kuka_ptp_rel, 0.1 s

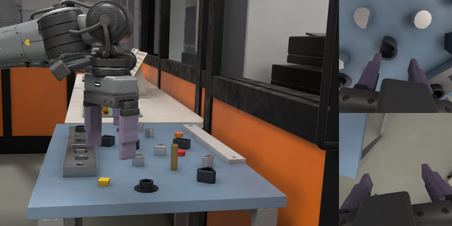R joints -7 -11 32 117 -19 -106 -46, 330 -376 152, 0 0 -100, 51 -86 0, 94. L joints 0 0 15 92 -13 -92 -55, 418 329 58, -1 0 -100, -79 -61 1, 52. Torso joints 587. Base. Camera 290 -1086 333, 20 97 -17, 98 -19 3

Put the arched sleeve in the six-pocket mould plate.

R: PTP_REL {A1 0.07, A2 0.03, A3 -0.04, A4 -0.05, A5 0.01, A6 -0.01, A7 0.04}
L: PTP_REL {A1 1.00, A2 0.55, A3 -0.31, A4 -1.54, A5 -0.70, A6 0.30, A7 -1.00}
